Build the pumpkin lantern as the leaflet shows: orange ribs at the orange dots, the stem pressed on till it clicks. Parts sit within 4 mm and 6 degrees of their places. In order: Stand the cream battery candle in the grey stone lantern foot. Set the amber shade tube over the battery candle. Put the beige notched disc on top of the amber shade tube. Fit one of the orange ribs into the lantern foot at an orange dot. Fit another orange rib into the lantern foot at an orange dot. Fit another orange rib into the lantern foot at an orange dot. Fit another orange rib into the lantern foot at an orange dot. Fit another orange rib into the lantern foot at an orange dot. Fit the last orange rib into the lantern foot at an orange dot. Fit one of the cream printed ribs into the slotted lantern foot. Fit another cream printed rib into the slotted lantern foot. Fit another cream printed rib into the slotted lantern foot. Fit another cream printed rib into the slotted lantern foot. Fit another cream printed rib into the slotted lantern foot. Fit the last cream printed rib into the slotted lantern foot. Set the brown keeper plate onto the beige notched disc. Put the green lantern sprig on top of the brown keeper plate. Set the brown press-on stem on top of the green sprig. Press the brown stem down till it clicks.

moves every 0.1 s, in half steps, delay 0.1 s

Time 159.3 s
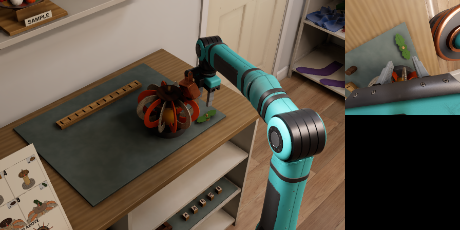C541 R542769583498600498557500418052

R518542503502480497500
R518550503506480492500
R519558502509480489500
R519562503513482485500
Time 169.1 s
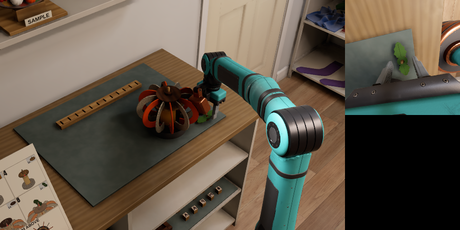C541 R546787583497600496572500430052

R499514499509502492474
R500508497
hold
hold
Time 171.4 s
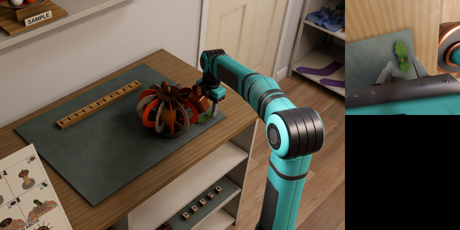C541 R546784583499600499571500430052

R499528499
hold
R500512497504502496474
hold
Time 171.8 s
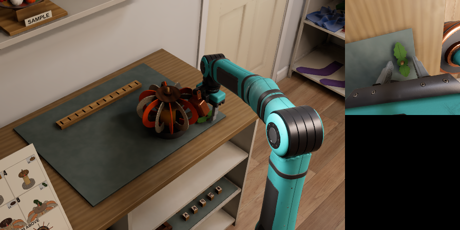C541 R546788583498600498572500430050

hold
hold
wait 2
R500500497503500497523
R501496499500500500500
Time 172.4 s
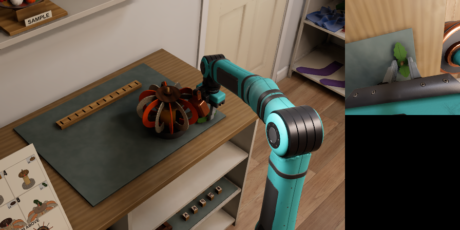C541 R546788583498600498571500430029

R501488499
R501476499
R500466500
R499464501
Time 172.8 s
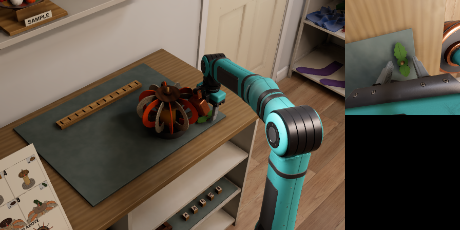C541 R546786583497600497572500430052

R499466501
R500470500
R501480499
hold
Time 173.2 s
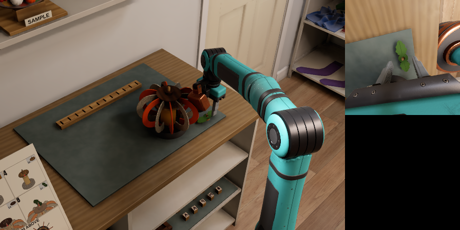C541 R546781584498600498571500430052

hold
hold
R500496497496498504500
R500496497491496508500
R500496497484494515500
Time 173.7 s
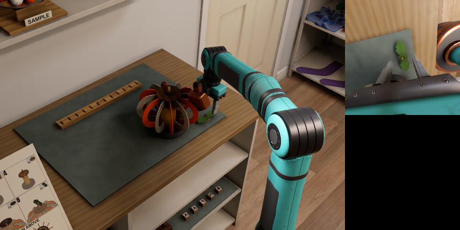C541 R546780584496600496572500430052

R497496497479492519500
R499494496474490522500
R499496496475490523500
R500494497479492519500
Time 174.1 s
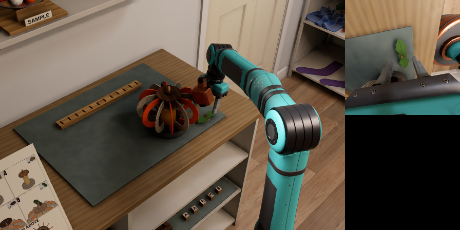C541 R546780583485597483575500434052

R500496497485494513500
hold
hold
R501496497498500501500
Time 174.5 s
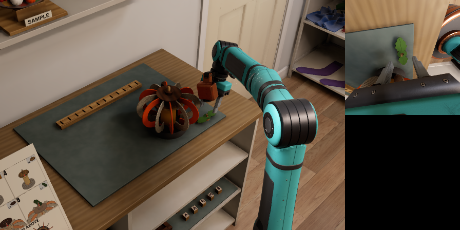C541 R546779583478594474578500437052

hold
hold
R504494500502510496500
R508488502506524494500
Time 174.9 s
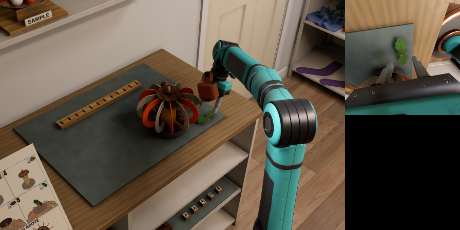C541 R546779584478594473577500437052

R516478506510548489500
R523472511514568485500
R523472512513582481500
R520476510510590480500
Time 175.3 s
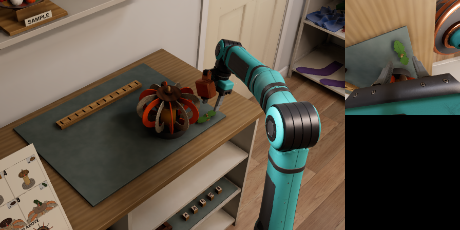C541 R549776585479597486554499416052

R516482508507596478500
R511488505505600480500
R508490502501602482500
R506494501498604484500
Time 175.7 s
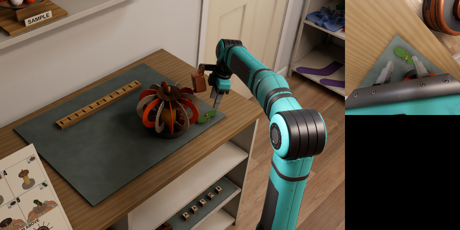C541 R552773587488599500497499400052

R504500500497604486500
R499504496495604487500
R497508493492606488500
R492512491491608489500
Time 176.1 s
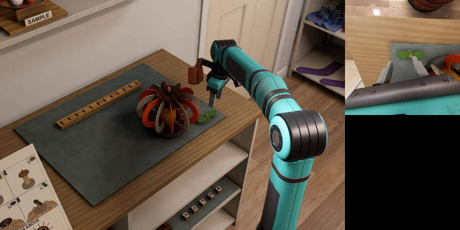C541 R553774587497600501436500423052

R490514490489608491500
R488514489485608494500
R488514488482608496500
R487516488480606499500
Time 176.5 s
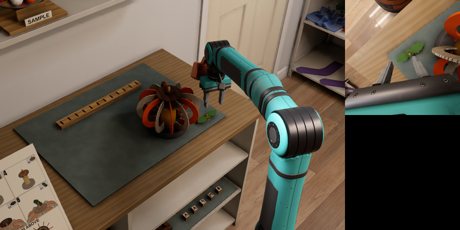C541 R551776586501600493402500480052

R485516489478604502500
R485512487476600506500
R485510490478590510500
R487508491479574512500
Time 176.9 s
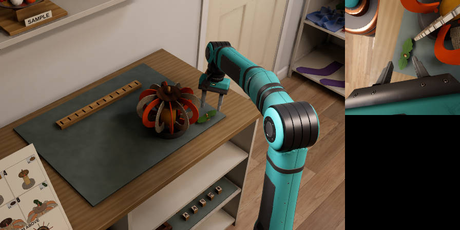C541 R548779584491598481410500543052

R488506493485552510500
R492502497490534506500
hold
R498498499499506502500
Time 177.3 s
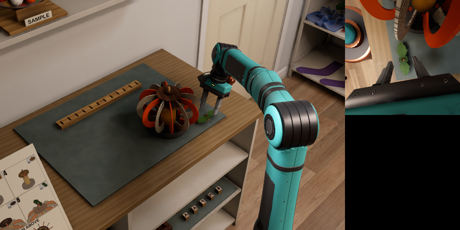C541 R546781583479595477428500569052

hold
hold
R501508496
R501520496
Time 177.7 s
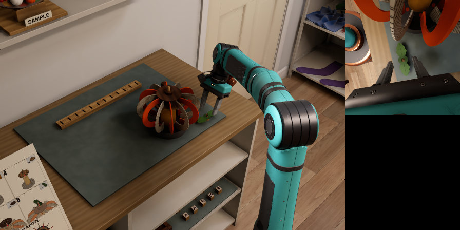C541 R546781583478595477429500570052

R500530497
R500534497
R500528497
R500520497
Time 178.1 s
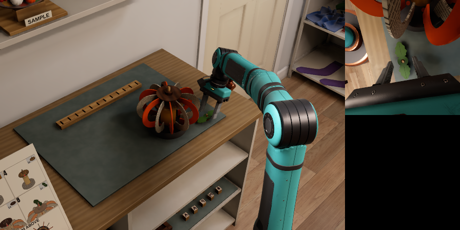C541 R546787583478595477429500570052

hold
hold
hold
R500498497500502500474
hold
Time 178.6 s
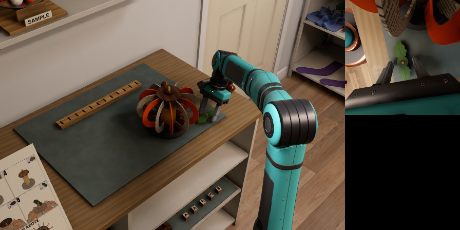C541 R546789583478595477429500570052

hold
hold
hold
R501498496500498500496
hold
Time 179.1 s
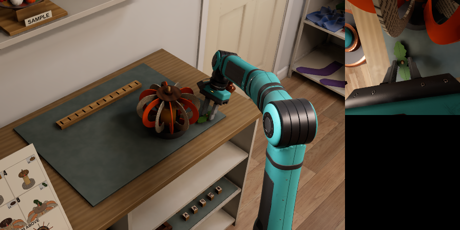C541 R546789583478595478429500571029

hold
R501498496500500500500
hold
R501490496
R501476498
R502454504503504497500
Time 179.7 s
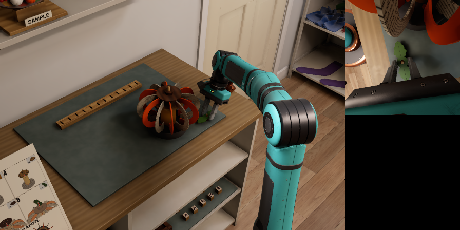C541 R546788583478595478429500570029

R503436515505512494500
R498416522509522489500
R490398520510532487500
R480384508509538487500
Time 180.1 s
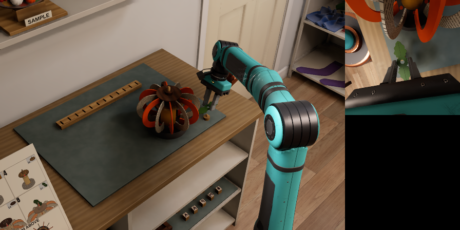C541 R546774586481597484438501578029

R467376492508542491500
R453380477506542494500
R440390468502542496500
R421408460499542502500
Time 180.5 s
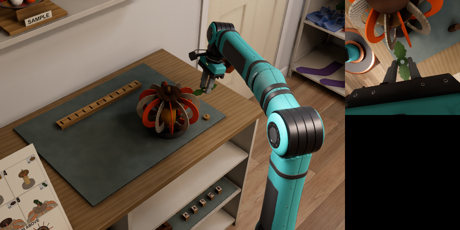C541 R538753584483598493460500592029

R405422456497544508500
R395436452497544512500
R391450452497544514500
R401470454498538516500
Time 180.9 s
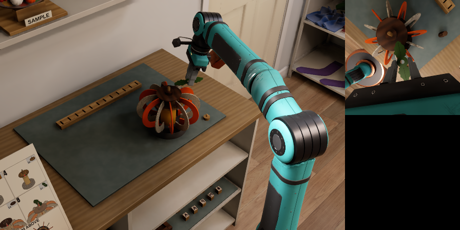C541 R521741576477597497487500599029

R418492460499530516500
R441510471500520512500
R467518483501512508500
R485518490
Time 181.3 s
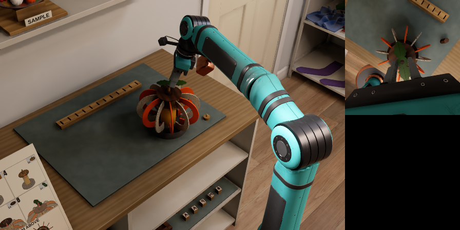C541 R508741571470595501502500600029

hold
hold
hold
R502500500498500502500
R500502502497502505500
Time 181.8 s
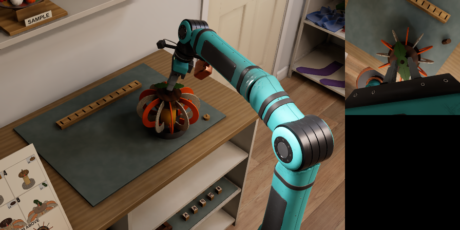C541 R508743570469595501503500600029

R500506502497502505500
R500508500
R502512498
R501514496
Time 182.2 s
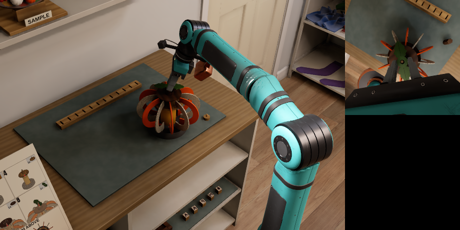C541 R508744571467594500504502600029

R502514498
R502512498
hold
hold
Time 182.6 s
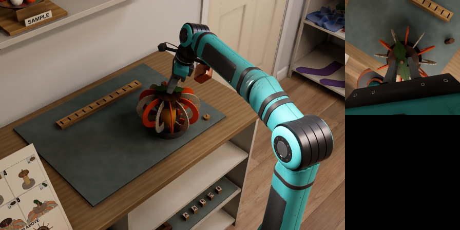C541 R508747571467594500504502600029

hold
R500498498500500500515
hold
hold
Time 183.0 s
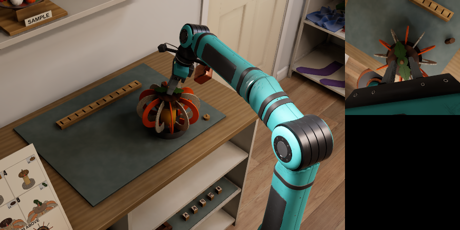C541 R508747571467594500504502600044

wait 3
R506484501502500500504
R513470508504500497500
R519462527503500491500
R520468551502498486500
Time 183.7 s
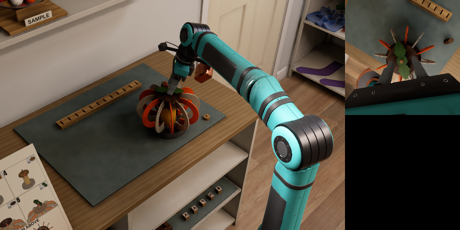C541 R509744572467595501504500600048

R515496583499498480500
R509524604498498474500
R499550617499500474500
R493566621501500476500
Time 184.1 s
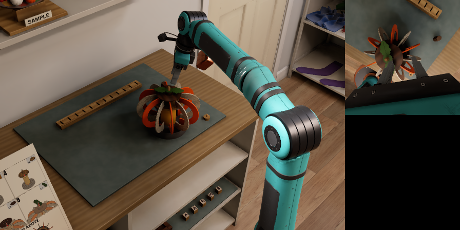C541 R511744587480598500503501600048

R489576616500500480500
R485582610501500484500
R477592606501500486500
R472596604501502488500
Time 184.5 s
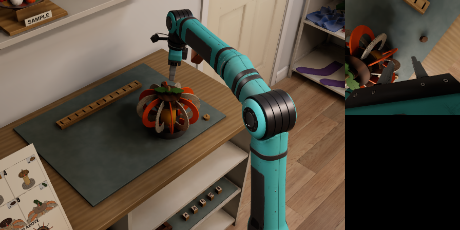C541 R509759608492600499503501600048

R471590594501502490500
R474578579502502492500
R480554555502500494500
R487534535
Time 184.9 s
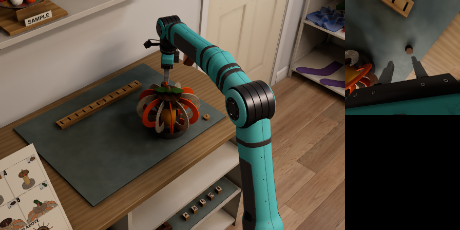C541 R504775625499600500504500600048

R495514516
hold
hold
hold
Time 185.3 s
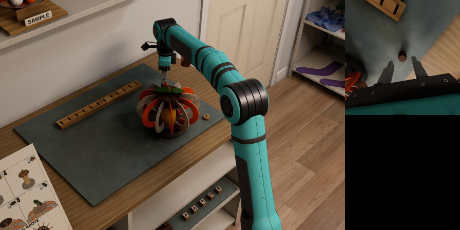C541 R503778628500600500503500600048

hold
hold
R498498498
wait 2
R500496496
hold
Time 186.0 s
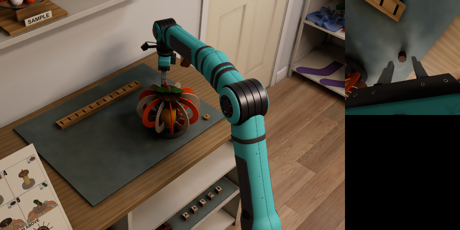C541 R503778628500600500503500600048

hold
hold
R500514498
R500532498
R500546498
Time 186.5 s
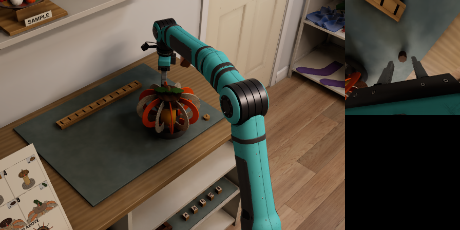C541 R503780628500600500503500600048

R500548498
R500538498
R500528498
R500512498
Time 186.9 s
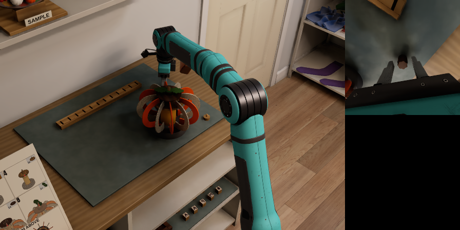C541 R503788628500600500503500600048

hold
hold
R500498498500500500460
R500498498500500500460
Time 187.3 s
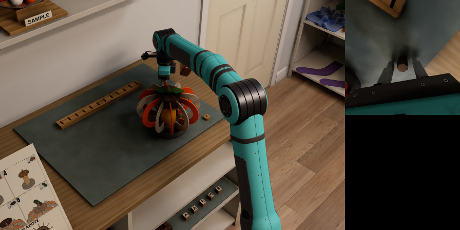C541 R503789628500600500503500600048

R500498498500500500460
R500496498500500500474
hold
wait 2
R500480494
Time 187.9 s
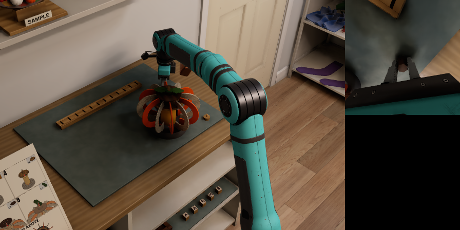C541 R503789628500600500503500600025

R502460490500496500500
R503428470500484500500
R504404450500472500500
R506390428500460500500
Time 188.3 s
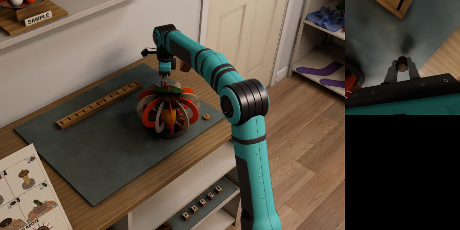C541 R503779624500600500495500600025

R506388416500452500500
R506392410500448500500
R508396408500448500500
R508404407500450500500
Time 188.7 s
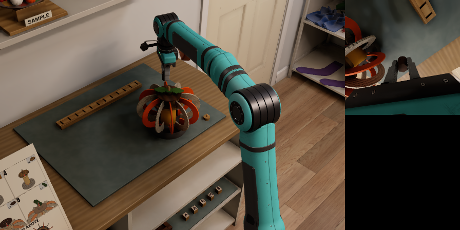C541 R504760609500600500465500594025

R508412405500450500500
R508420398500448500500
R509426390500448500500
R510434386500448500500
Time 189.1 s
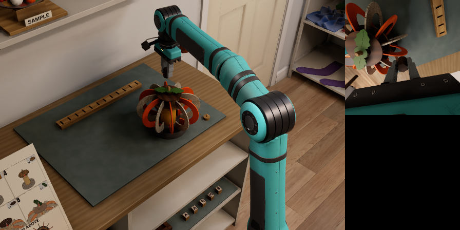C541 R506745591500600500437500577025

R512444391498452499500
R508466405499458499500
R507486424500468500500
R505504451498478501500
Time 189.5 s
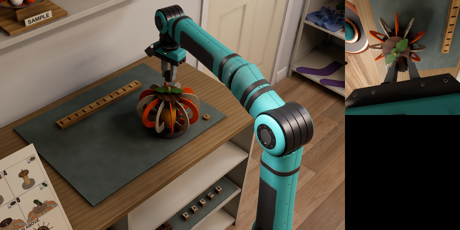C541 R507738574500600500418500558025

R505512472
R502512489
R502506496500498500500
hold
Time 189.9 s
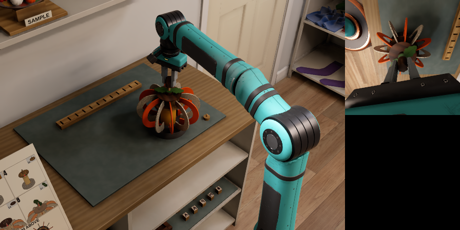C541 R507740570500600500415500553025

hold
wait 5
R500500500
R500504500
R500506500
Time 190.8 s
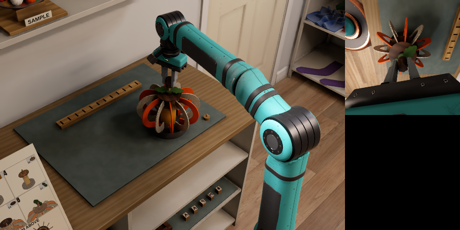C541 R507741570500600500415500553025

R500506500
R502508499
R502512499
R502514499
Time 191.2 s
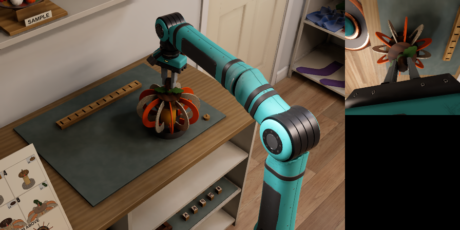C541 R507743571500600500415500553025

R501512497
hold
hold
hold
